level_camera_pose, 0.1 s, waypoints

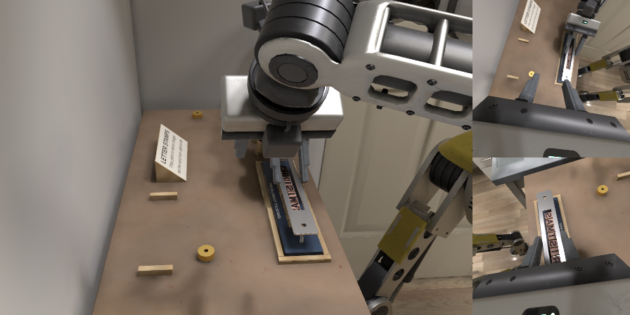R 105 405 615, 6 73 -68, -100 0 -9, 37. L 39 243 432, -6 79 61, 100 1 9, 46. Base. Camera 468, 1 51 86, 100 -2 0
R526601404506573432400500491037 L510561358494579561600501509046 B500500500

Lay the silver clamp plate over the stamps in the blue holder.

R526602403506575434400500491030 L510561358495579562600500509046
